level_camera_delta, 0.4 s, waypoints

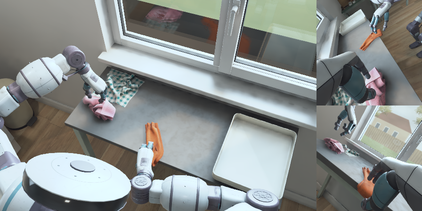R -111 1285 670, 3 89 46, 16 -46 87, 60, tips 21 18 153, 30 98 155, 6 98 155. L -361 1182 953, -23 97 8, -93 -24 29, 19, tips 21 -31 153, 23 -86 154, 9 -54 93. Base. Camera 1315, -3 80 60, 100 4 0

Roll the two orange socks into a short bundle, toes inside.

R499516500536504497500t500500500i500500500 L500501500t500500499i500500500m499500500
